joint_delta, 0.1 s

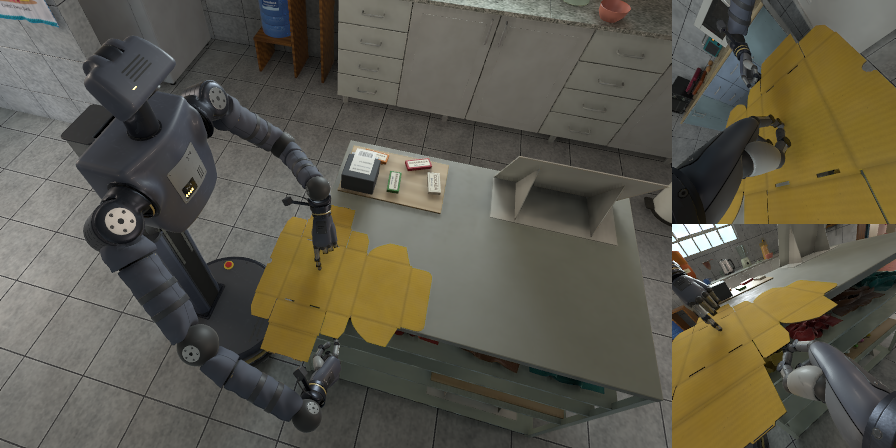R joints 47 29 -40 30 108 -87 -43, 538 -245 843, -56 57 -60, 74 67 -5, 0, tips 33 78 95, 29 110 122, 6 40 64, -10 38 59, -22 37 54. L joints 28 27 -43 109 48 -75 -29, 467 62 887, 15 11 -98, -25 96 6, 0, tips 33 -78 95, 28 -112 120, 6 -40 64, -10 -38 59, -22 -37 55. Torso joints 759. Base. Camera 678 -565 2002, -15 54 -83, 96 27 1

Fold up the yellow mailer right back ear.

R503503501509500497512500t500501500i500500500m500500500r500500500l500500500 L510488477480472476508500i502509504m500500500r500500500l500500500 T499 B500500500
